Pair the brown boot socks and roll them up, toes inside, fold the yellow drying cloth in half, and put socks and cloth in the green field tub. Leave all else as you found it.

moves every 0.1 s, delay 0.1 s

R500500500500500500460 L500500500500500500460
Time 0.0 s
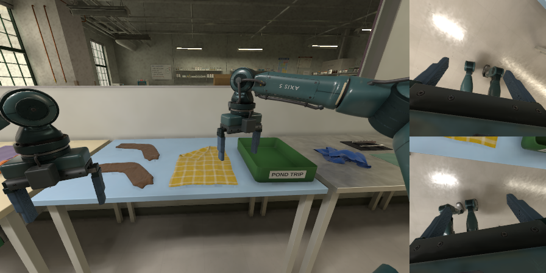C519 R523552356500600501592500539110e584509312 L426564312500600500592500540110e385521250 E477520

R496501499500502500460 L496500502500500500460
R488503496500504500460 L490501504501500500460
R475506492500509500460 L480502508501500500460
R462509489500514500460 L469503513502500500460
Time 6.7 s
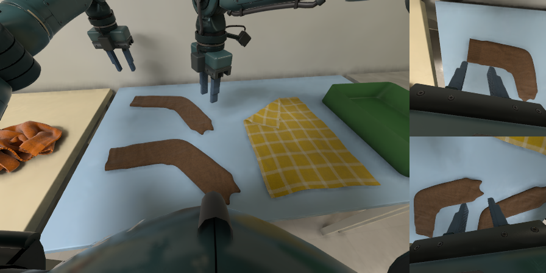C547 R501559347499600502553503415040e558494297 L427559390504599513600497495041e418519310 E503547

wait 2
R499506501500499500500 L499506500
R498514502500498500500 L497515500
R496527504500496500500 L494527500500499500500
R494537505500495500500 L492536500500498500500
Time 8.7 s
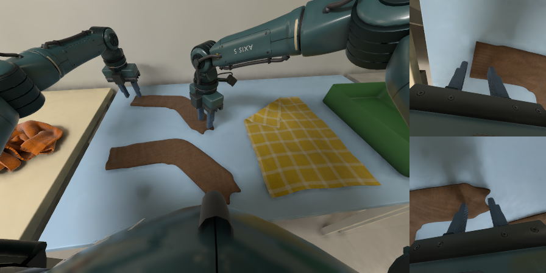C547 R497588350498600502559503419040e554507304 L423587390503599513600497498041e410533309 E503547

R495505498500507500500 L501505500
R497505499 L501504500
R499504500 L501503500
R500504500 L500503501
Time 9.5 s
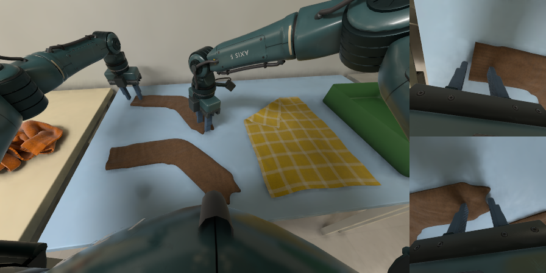C547 R496591349498600502554503416040e553509305 L424590390503599513600497498041e410535309 E503547

R500503500 L500503501
hold
L500500500
hold
hold
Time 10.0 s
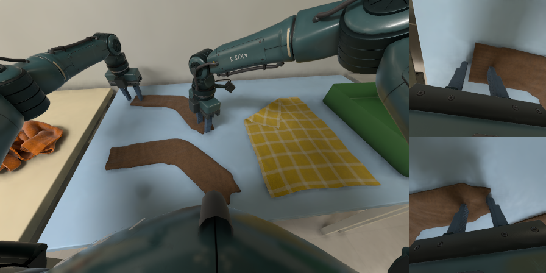C547 R496592349498600502554503416040e553509305 L424591390503599513600497498041e410535309 E503547

R500501500 L500501500
R500502500 L500502500
R500503500 L500503500
R500504500 L500503501
R500504500 L500504501
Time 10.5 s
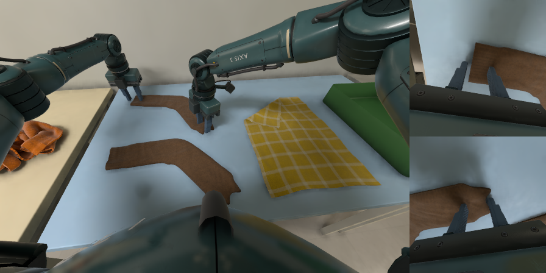C547 R496592349498600502554503416040e553510305 L424592390503599513600497498041e411536309 E503547

R500504500 L500504501
L500503501
hold
hold
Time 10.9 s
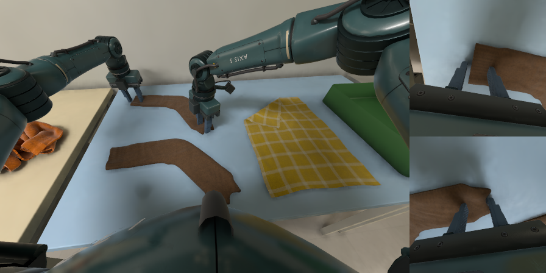C547 R496593349498600502554503416040e553510305 L424593391503599513600497498041e411536309 E503547

hold
L500501500
L500502500
L500504501
L500504501
R500503500 L500505501
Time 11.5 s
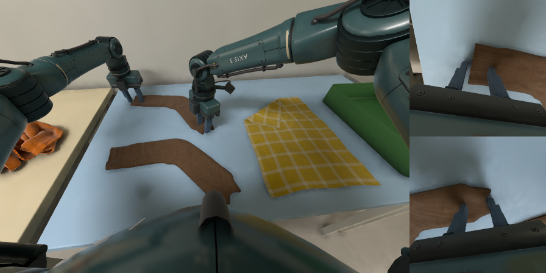C547 R496593349498600502554503416040e553510306 L424594391503599513600497498041e411536309 E503547

hold
hold
hold
R498504503500500500490 L503505500499500500460
R497504505500500500490 L506505500
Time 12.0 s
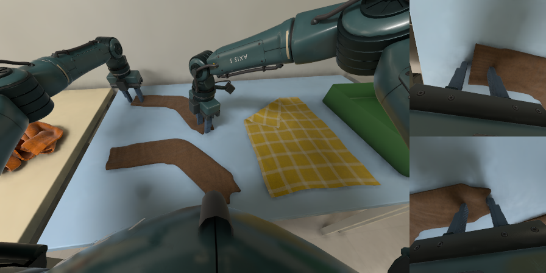C547 R496593350498600503554503416040e552510306 L424594391504599513600497498041e412537310 E503547

R496504506500500500490 L507506500500500501500
R497505506500500499490 L506506500
R497505505500500499490 L504506500
R498505503499500500490 L502507500
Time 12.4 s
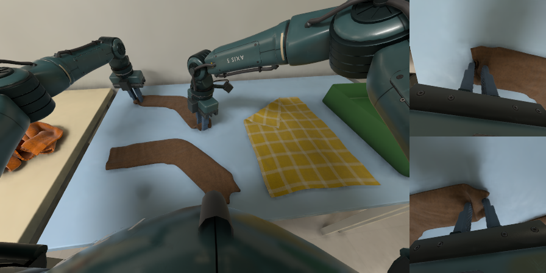C547 R494593352498600503554504416021e551511306 L427594391504599513600496498010e412537310 E503547

R498505503499500500491 L501507500
R499505502499500500494
R500505501500500500495 L501507500
hold
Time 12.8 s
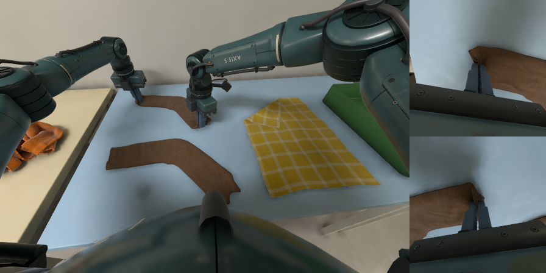C547 R494593353498600503554504416003e550512306 L428594391503599513600497498003e412537310 E503547

hold
hold
R501499499499499499500 L501501498499500500500
R502492497 L502494495499499500500
R503479495499498499500 L502480492498498500500
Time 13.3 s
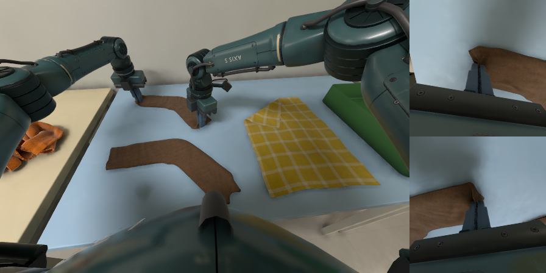C547 R494592352498600503555503416003e551511306 L428593390503599512600497498003e411536309 E503547

R505466492500498500500 L503466489498498500500
R506460491500497500500 L504460486498497501500
R508462488499497500500 L506462483498497501500
R511467483499496500500 L508467475498496500500e482481488
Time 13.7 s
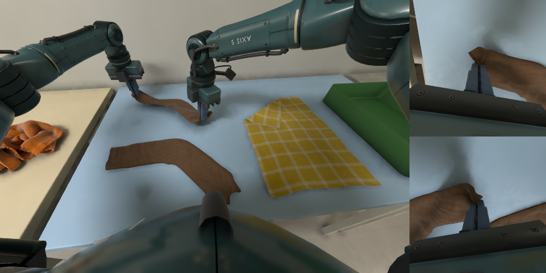C547 R496578349499600502557503418003e556503302 L429580385502599510600498502003e407529307 E503547

R515474477499496499500e520476486 L510474466497496500500
R519481471499496499500e524477484 L512482457497495500500
R521487467499496499500e528479483 L515487452497495500500
R523490465499495500500e530483483 L516490449496495500500
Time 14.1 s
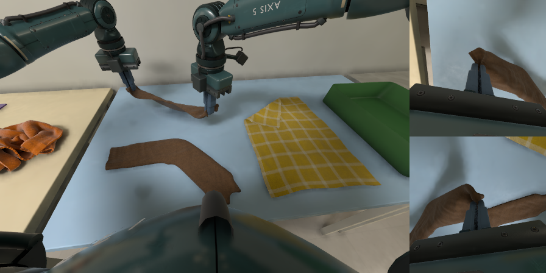C547 R502569340499600502562502421003e563495298 L433570373501600508600498507003e399524302 E503547

R523490465499495500500e529485482 L516490448496495500500
R520492465499495499500e526487482 L514493449496495500500
R516496466498495499500e522490484 L511497451496495500500
R509504467498496499500 L506505456496495500500
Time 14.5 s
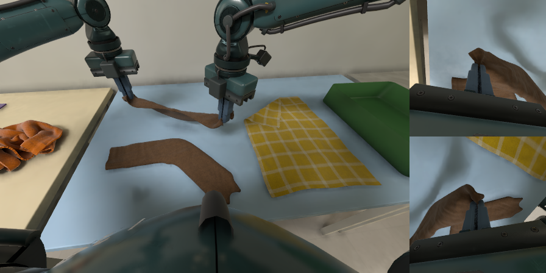C547 R512564324500600501568501426003e577487288 L440565349500600503599500515003e388522292 E503547

R502513468499496499500 L500513461497496500500
R495519468 L494520465498497500500
R492523469499498500500 L491524468498498500500
R491526470 L491526470
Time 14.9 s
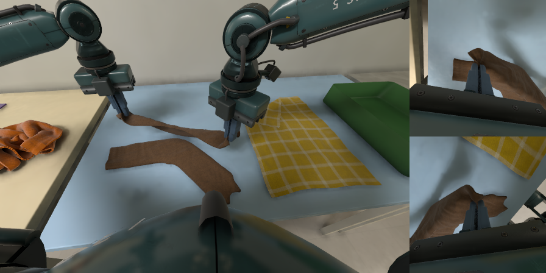C547 R513568312500600501571500430003e578486287 L440570335500600501598500519003e383525287 E503547

R492527472e485498504 L492528472
R493528475 L492528475
R494528479 L493528478
R495526483500500500500 L495526483
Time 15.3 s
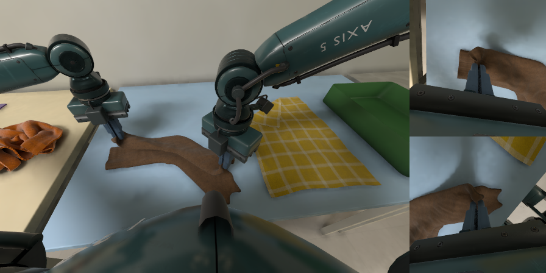C547 R509582299500600500572500430003e571486290 L436583322500600499598501520003e375531277 E503547

R496521487 L496522487
R498515491 L497515492
R499509496 L499509496
R499504498
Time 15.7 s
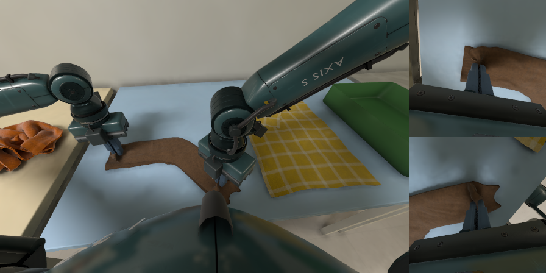C547 R508590294500600500572500430003e566487291 L435591317500600499598500520003e373534274 E503547

L500501499
R500500500
hold
R501500500500500500540 L500500500500499500540
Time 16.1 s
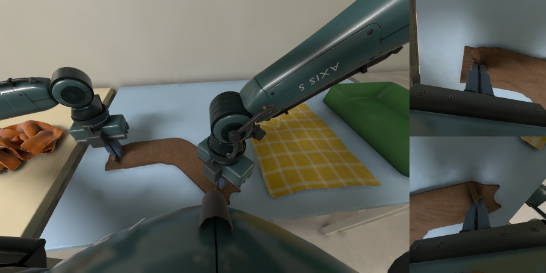C547 R507590294500600500572500430003e566487292 L435591317500600499598501520003e373534274 E503547

R501499499500500500540 L498499500500499500540
R502498498500500500540 L497498500500500500540
R503496497500500500534 L495496499500500500535
R505492496 L494492499500500500500
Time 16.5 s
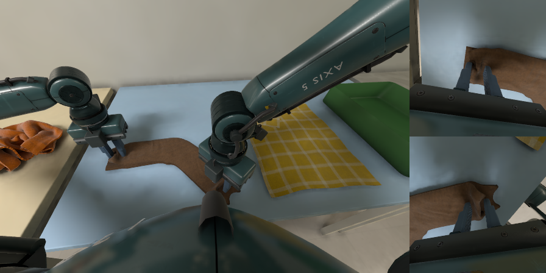C547 R508590294500600500572500430029e566487291 L434591317500600499598501520029e373534273 E503547

R509486496500502500500 L497486498500501500500
R515480499500505500500e521490484 L502482497500503500500
R528477504500509500500e534490478 L513481494500506501500e505490508
R540476508500514500500e547494473 L522482493500508501500
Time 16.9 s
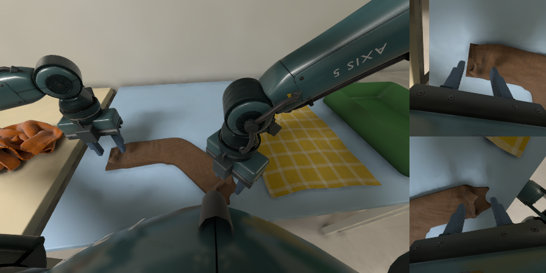C547 R513583293500600500568500427050e572484287 L433585316500600499598500518050e372533271 E503547

R549477511500517500500e553499470 L529483491500510502500
R551479512499518500500e560513471 L533486490500511502500
R552481512499519500500e564529475 L540490488500513501500
R554484513500519499500e562540476 L548495486500516502500
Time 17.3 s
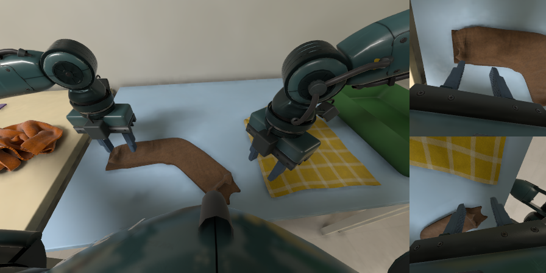C547 R536572299499600500545500411050e602488273 L449578311497600500600503500050e380527283 E503547

R554487514500520499500e553543475 L555499484500519502500
R554489515500520499500e544542473 L559502483500520502500
R555490515500520499500e535537471 L560504483500520502500
R555490515500519499500e527530472 L560504483501520502500
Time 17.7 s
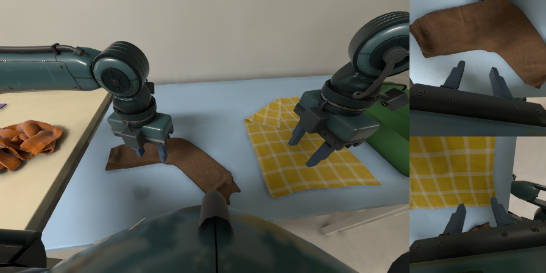C547 R559567304499600500518500402050e621505261 L473578304493600501596507472050e401522302 E503547

R549490513500517499500e520526477 L559505483501520502500
R541492511500515499500e513521484 L557507483501519502500
R526495508500510499500 L552511485500518502500
R513498505500505499500 L547514486501517501500
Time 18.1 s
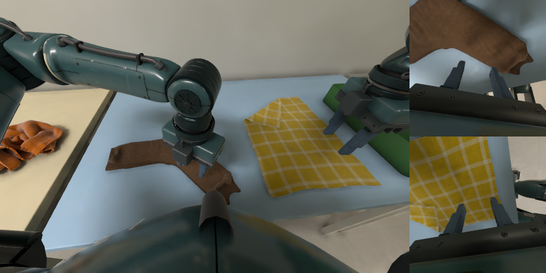C547 R576564309499600500497500400050e627515253 L496581297491599505584510447050e428520313 E503547

R504499502 L542516488501515501500
L536518489501512500500
L525520493500508500500
L512521497500504500500
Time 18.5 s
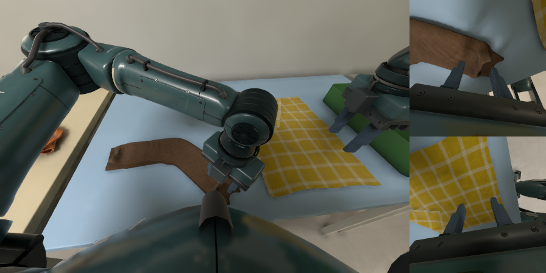C547 R578564309500600500495500400050e628515253 L511589292491599507573512433050e446524314 E503547

L504517499
L501512500
L500507500
hold
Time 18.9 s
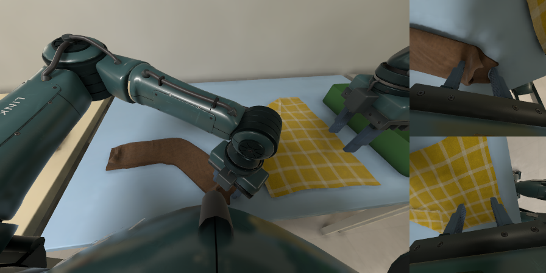C547 R578563309500600500495500400050e628515254 L513593292491599508573511432050e448527315 E503547

hold
hold
L497506502500500501460
L495506504500500501460
L493505506501500502460
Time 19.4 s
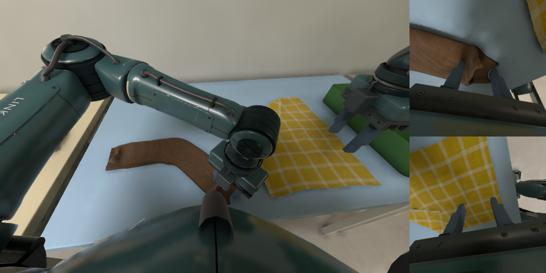C547 R578564309500600500495500400050e628515253 L513593292493599507572510432042e446527315 E503547

L491504507501500502462
L491503507
L492502506
hold
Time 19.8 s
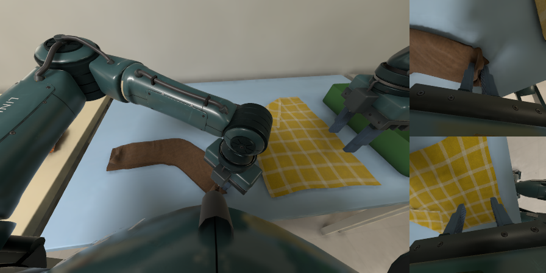C547 R578563309500600500495500400050e628515253 L510593295492599508572512432011e444527315 E503547

L497502502
L497498502498500499500
L496493503496499497500
L494486505494499493500
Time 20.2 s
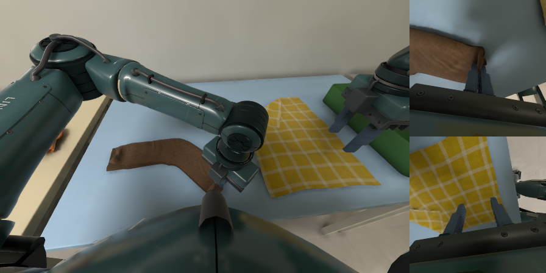C547 R578563309500600500495500400050e628515253 L509592296492599507572511431004e442527315 E503547

L491480508491499490500e463499497
L487481512487499486500
L483486516484499484500
L480495518484498483500
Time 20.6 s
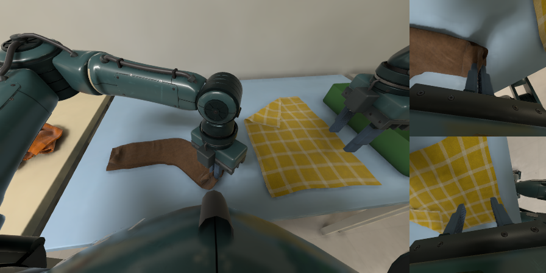C547 R578563309500600500495500400050e628515253 L504584300509599492573488433004e422530313 E503547

L479503519485498483500
L481510518487499486500
L484513516489499489500
L489511511493499492500
